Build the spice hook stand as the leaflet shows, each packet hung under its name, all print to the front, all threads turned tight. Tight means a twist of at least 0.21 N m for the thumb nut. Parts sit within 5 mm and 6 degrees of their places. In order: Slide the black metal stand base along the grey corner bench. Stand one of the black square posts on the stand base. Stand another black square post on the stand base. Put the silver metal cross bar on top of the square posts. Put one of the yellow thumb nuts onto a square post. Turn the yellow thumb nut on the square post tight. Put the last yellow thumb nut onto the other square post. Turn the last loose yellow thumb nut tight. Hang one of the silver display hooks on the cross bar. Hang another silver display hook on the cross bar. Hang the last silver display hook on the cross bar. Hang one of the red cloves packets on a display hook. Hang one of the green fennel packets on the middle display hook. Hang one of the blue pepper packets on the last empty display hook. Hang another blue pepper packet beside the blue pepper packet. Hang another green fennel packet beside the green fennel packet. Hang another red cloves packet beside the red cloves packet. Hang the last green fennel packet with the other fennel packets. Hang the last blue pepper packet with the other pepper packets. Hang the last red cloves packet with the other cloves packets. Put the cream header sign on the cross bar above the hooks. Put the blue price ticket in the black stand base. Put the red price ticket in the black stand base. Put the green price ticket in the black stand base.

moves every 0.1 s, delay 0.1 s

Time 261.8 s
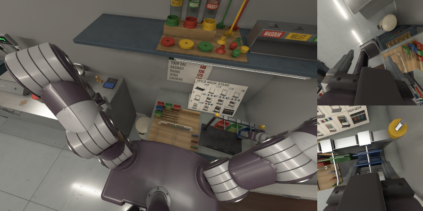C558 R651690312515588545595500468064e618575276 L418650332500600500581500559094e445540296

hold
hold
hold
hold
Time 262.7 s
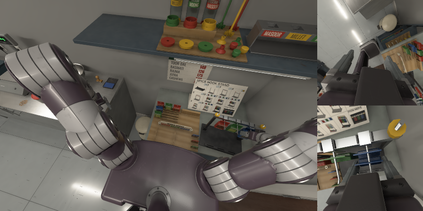C558 R650689311515588545595500468070e618573275 L418650332500600500581500559094e445540296

R489456478500500500497
R475462487499500501500
R460475501497500502500
R450491516496499503500
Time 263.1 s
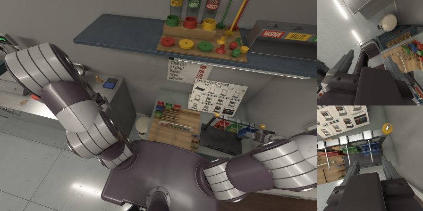C558 R645673305515588544595500467067e610558270 L418650332500600500581500559094e445540296

R445502526496498503500
R443508529496497502500
R443509528497495502500
R443508527497494501500
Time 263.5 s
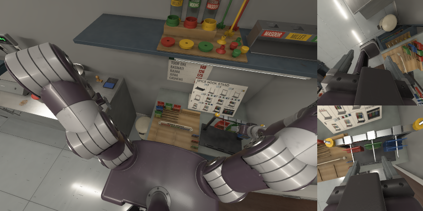C558 R623672314512591539595501469067e597554278 L418651332500600500581500559094e446540295

R443508527498494501500
R443508527498493500500
R444507528499492500500
R444507528500493500500
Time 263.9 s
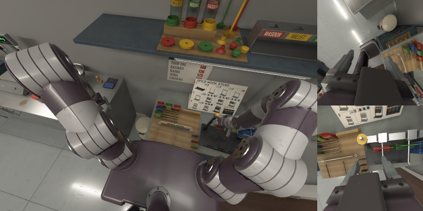C558 R598675326508593536597500478067e581556288 L418651332500600500581500559094e446540296

R444508528500493499500
R446509529501494499500
R447509529501495500500
R447511531502496500500
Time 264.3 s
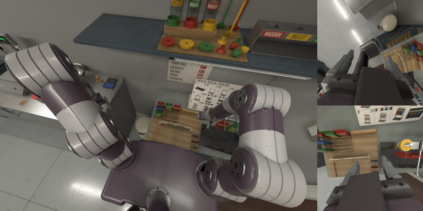C558 R575679339507593536599498487067e565563290 L418651332500600500581500559094e446540295

R447514534503497499500e471538496 Le500499501
R451517536503499499500e475528521 Le497495503
R456520541503501501500e477527531 Le497495504
R461525544503503501500e478535530 Le499499501
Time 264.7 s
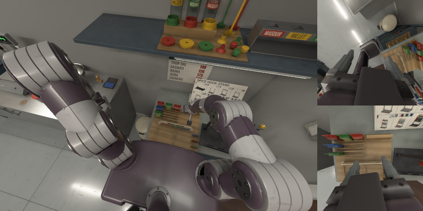C558 R553684355507592539599497490067e552577291 L418650332500600501581500559094e446540297

R464524546504504501500
R467525545505505501500
R469526545505505501500
R472528543505505501500
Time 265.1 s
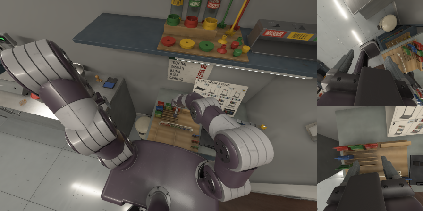C558 R538695374509590542599497484067e543593302 L418650332500600500581500559094e446539295

R475529540504506501500
R483527526503504501500
R492524511
R498514503502500501500
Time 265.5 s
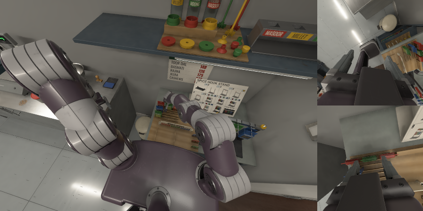C558 R527708390512589544597499476067e536614312 L419650332500600500581500559094e446539295

hold
R501499499
hold
hold
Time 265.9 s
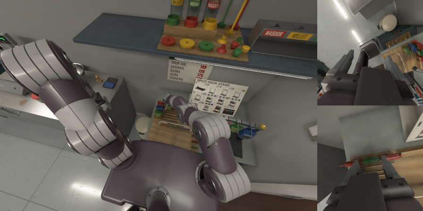C558 R526712391511588545597500476067e535618313 L419650332500600500581500559094e446539296

hold
hold
hold
R502499498
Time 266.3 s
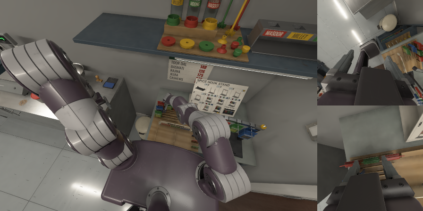C558 R526712391511588545597500476067e536618312 L419650332500600500581500559094e446539295

hold
hold
hold
R501507498501500500500
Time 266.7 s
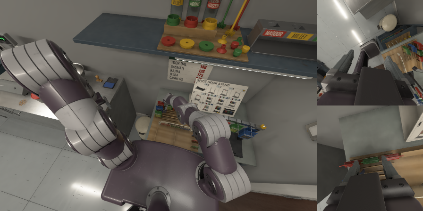C558 R527712391511588546597500476067e536618313 L419650332500600500581500559094e446539296

R501515498e499512501 Le500499501
R501521498
R500522498501500500500
R501522499
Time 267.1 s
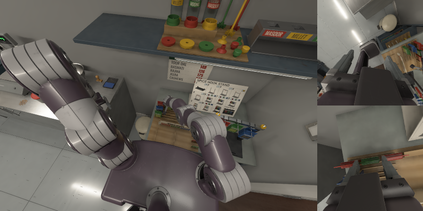C558 R527719391512588546597500476067e536623313 L419650332500600500581500559094e446539296

R501519499
R501514499
R501509498500500501495
Re499497506
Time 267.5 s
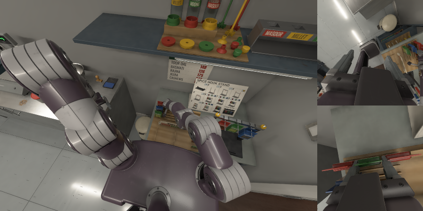C558 R527727391512588547597500476066e535632313 L419650332500600500581500559094e446539296

R501501498500500500495
hold
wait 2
R500498499
R500488498
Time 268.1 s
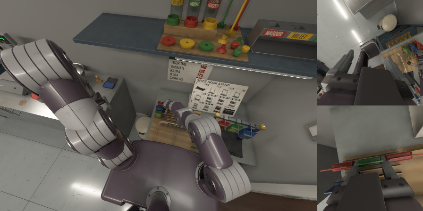C558 R527727391511588547597500476062e535631314 L419650332500600500581500559094e446539296

R501474499
R501456499
R501443498500500500500
R501436498
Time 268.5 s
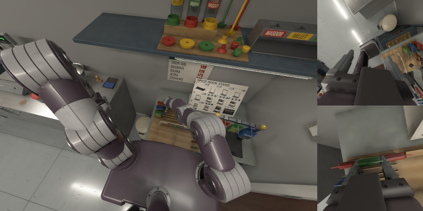C558 R527717391511588547597500476062e535620314 L419650332500600500581500559094e446539295

R503436495499499500500
R511447481495497501500e509438495 Le500499501
R521462466490495503500e516439495 Le501502499
R530480453487493506500
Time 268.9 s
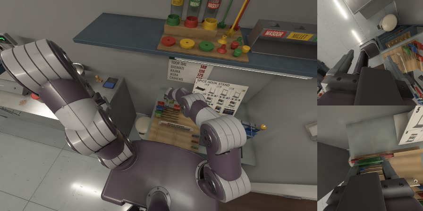C558 R529692387509589545598501479062e538595311 L419650332500600500581500559094e446539296

R535494445486493508500
R536499443487494509500
R536500443489496509500
R536499444491498510500
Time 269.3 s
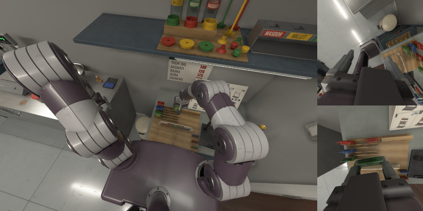C558 R542688366495596528599508488062e549576309 L418650332500600500581500559094e446540295

R537499444494500510500e533498463 L500499498e500499500
R538500445497502510500e518501478 Le500501500
R540500447500504509500
R544500452503507508500
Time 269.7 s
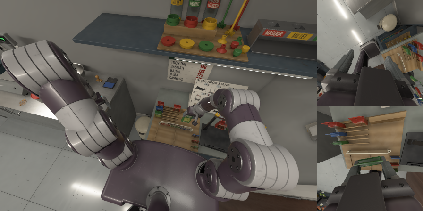C558 R558687342481596520597522487062e563572296 L418650332500600500581500559094e446539296

R547500455505509505500e527501463
R550500458506510501500e526497470
R553500462508510498500e527498473
R556501465508510494500e524499473
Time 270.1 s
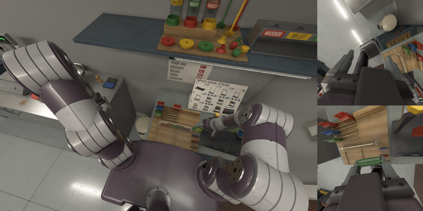C558 R578688323476592530592531478062e575573280 L418650332500600500581500559094e445540296

R558501467507509490500e520500474
R560501468506507486500e518500476
R561501469505505483500e517502479
R562500473503502481500e517503483
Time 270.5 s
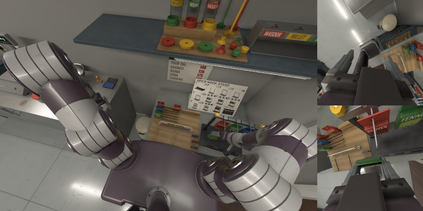C558 R602689309492590543593523470062e585573269 L418651332500600500581500559094e445540296

R559500481500499482500e518503489
R542500498499500488500e514503500
R524499512500502494500
R511498512500502497500
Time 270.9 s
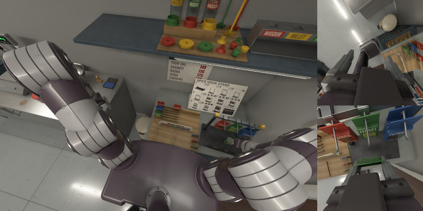C558 R625689302512588545595503470062e593575266 L418650332500600500581500559094e445540297

hold
hold
R500499499
hold
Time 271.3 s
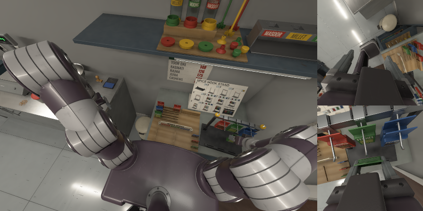C558 R628689305515588545595500468062e593575267 L418650332500600500581500559094e445540296

hold
hold
hold
hold
